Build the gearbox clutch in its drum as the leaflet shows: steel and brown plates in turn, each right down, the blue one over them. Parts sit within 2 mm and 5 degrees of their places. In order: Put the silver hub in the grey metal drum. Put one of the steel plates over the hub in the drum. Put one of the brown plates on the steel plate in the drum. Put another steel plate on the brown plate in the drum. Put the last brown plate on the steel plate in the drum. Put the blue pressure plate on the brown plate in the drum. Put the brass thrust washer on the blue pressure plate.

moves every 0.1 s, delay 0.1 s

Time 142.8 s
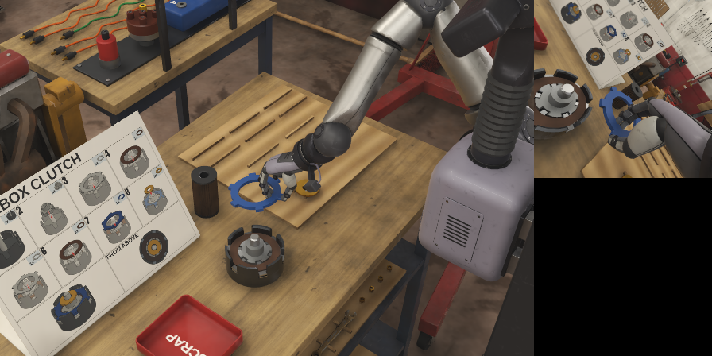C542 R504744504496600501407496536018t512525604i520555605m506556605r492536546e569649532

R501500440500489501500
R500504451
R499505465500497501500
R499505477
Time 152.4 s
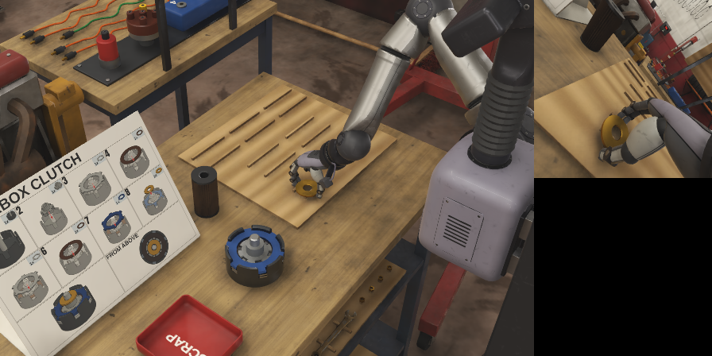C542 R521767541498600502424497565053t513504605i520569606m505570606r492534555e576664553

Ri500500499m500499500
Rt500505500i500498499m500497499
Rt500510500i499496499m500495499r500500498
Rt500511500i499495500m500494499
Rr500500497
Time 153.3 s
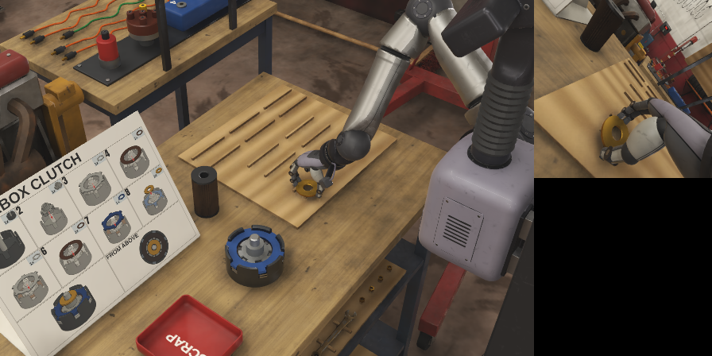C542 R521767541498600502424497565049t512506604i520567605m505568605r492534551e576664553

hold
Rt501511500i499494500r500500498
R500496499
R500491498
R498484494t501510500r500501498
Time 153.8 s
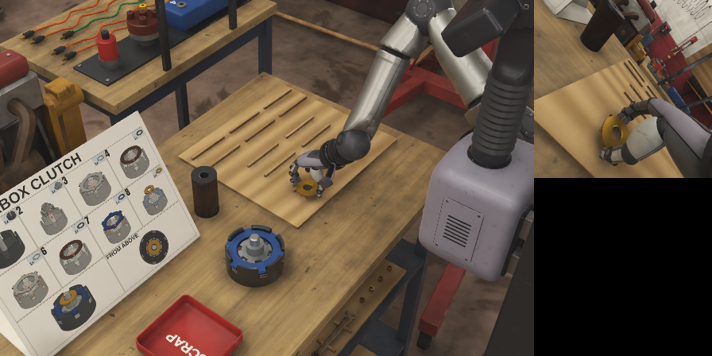C542 R521766541498600502424497565049t512506605i520566605m505568605r492534549e577664552

R494477488
R488472478500498500500
R482469467500495500500e493479479
R477470457500492500500r500501500e488481475
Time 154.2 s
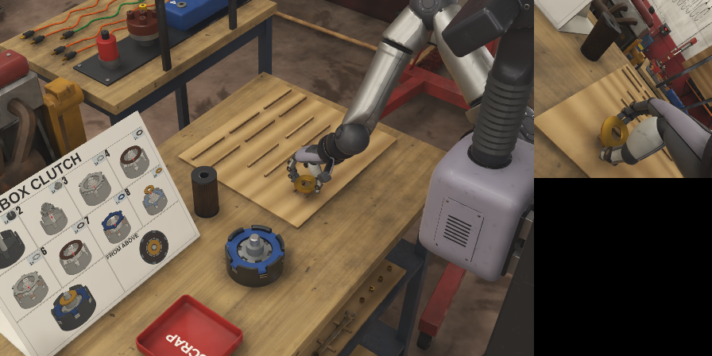C542 R518758536498600502423497564049t513506605i520566605m505567605r492535547e576657548

R473473450501489500500e483484473
R471477446500488500500
R470480443500487500500
R470484442500487500500
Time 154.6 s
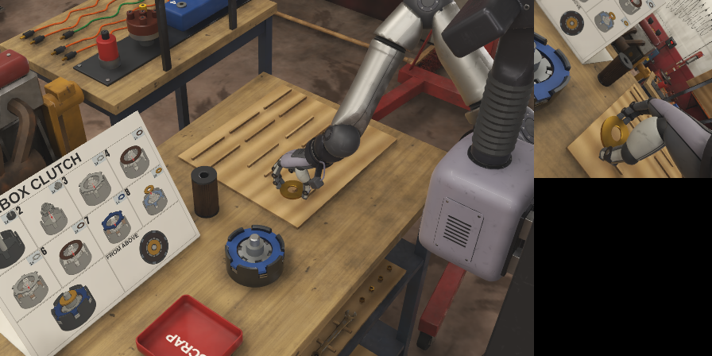C542 R509750519498600502415497553049t513506605i520566605m505567605r492536547e570652538

R469487441500486500500
R470490443500487500500
R471493446500489500500
R475496452499491501500
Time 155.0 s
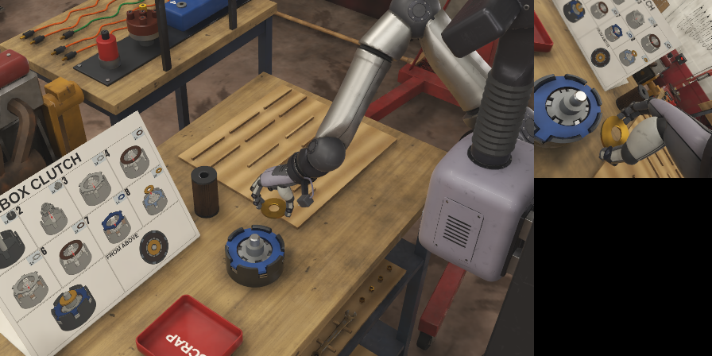C542 R500747502498600502409497542049t513506605i520566605m505567605r492536547e564652530

R479499459499494501500
R484501469
R489501479500498500500
R493501487
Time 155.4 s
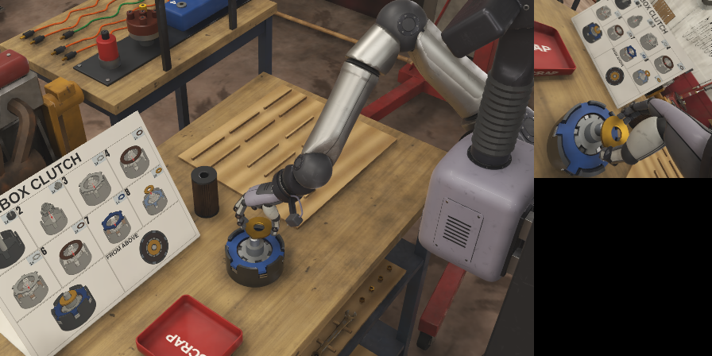C542 R493747489497600501407497535049t513506605i520566605m505567605r492536547e556654520

hold
hold
hold
hold
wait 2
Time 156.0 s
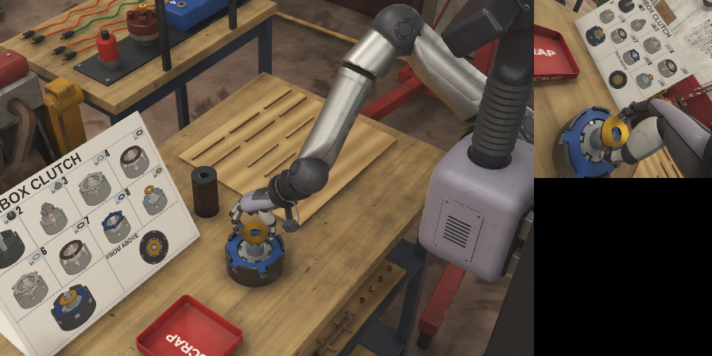C542 R492747487497600501406497535049t513506605i520566605m505567605r492536547e555655519

hold
hold
hold
R501499501
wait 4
R500504499499500501500
R499509499498500501500
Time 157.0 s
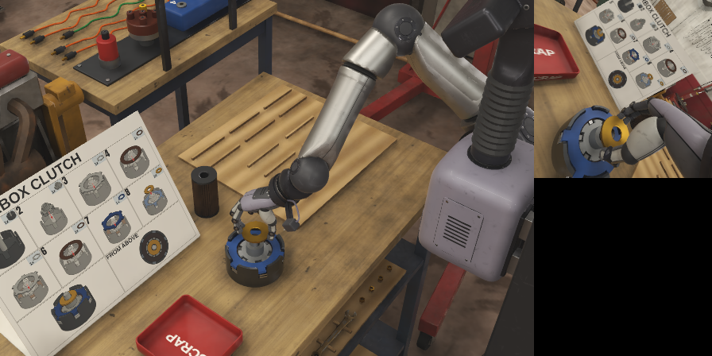C542 R492747488497600501406497535049t513506605i520566605m505567605r492536547e556654520

R499514499
R499515499
R500514499
R500512500
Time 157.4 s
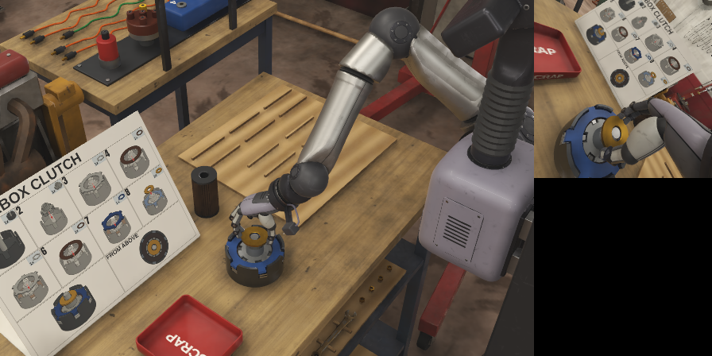C542 R492751487496600500406497535049t513506605i520566605m505567605r492536547e554657520

hold
hold
R501501500
hold
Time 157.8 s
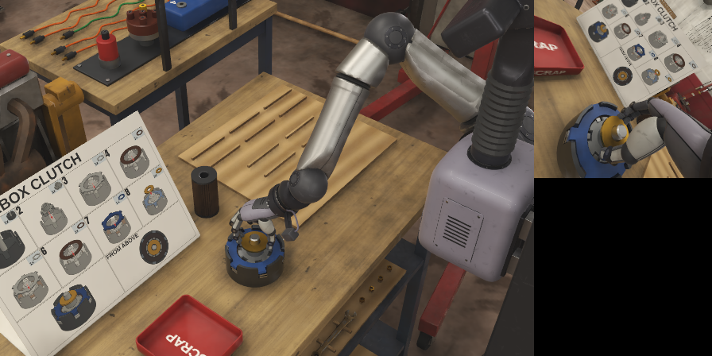C542 R492754488496600500406497535049t513506605i520566605m505567605r492536547e552659520

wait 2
Rt500509500i500496500m500497500
Rt500503500i500499500m500499500
Rt500499500i500501500m500501500
Rt500498500i500502500m500502500
Rt500496500i500503500m500503500
Rt500496500i500504500m500504500
Rt500496500i500508500m500507500r500499504
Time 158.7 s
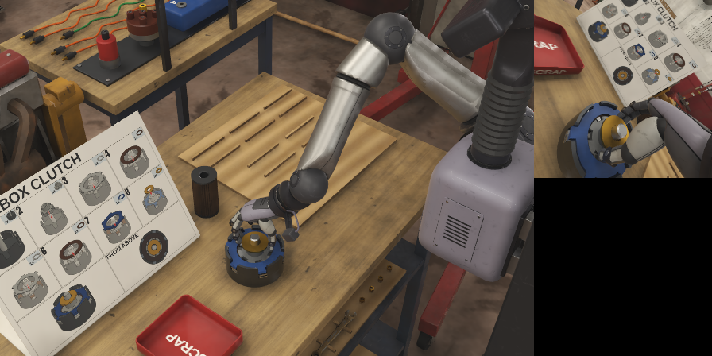C542 R492754488496600500406497535055t513503605i520569606m506570605r492536547e552659520

Rt499500500
R500499499r500499504
R500494499t500502500r500499504
R500489499r500499504
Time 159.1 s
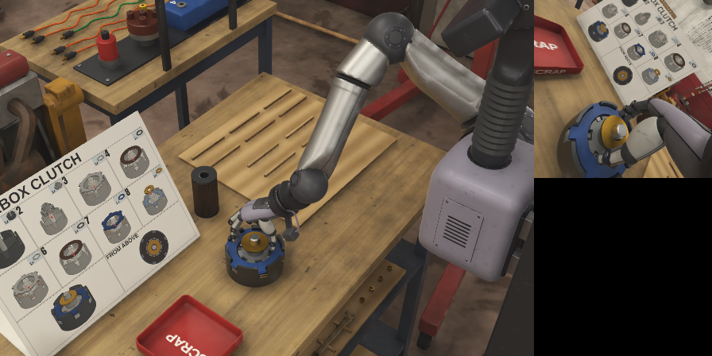C542 R492754488496600500406497535063t513501605i520576606m506576605r492535551e553659520

R500483499t500501500
R500480500r500500502
R500481500
R500485500
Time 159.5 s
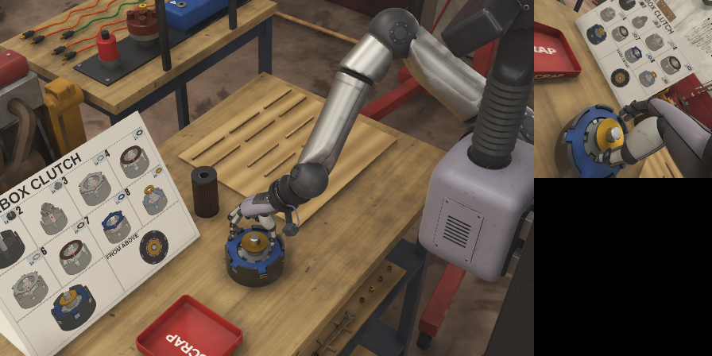C542 R492749488496600500406496535062t513502605i520576606m506576605r492534555e555655520

hold
hold
hold
hold
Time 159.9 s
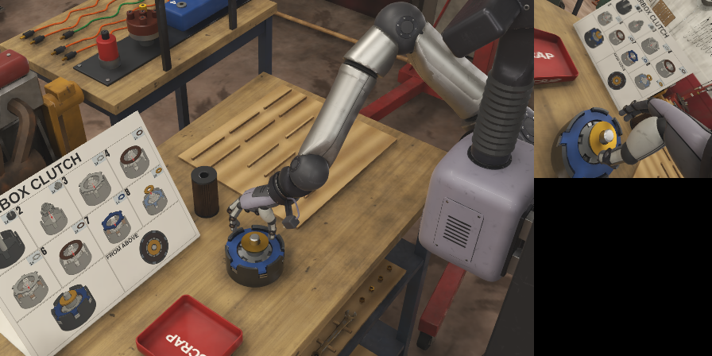C542 R492746488496600500406497535062t513502605i520576606m506576605r492534555e556654520

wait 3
R505493498t500496500i499504500m500504500
R510486496e509492504
R518474493
R523465491
R525462490
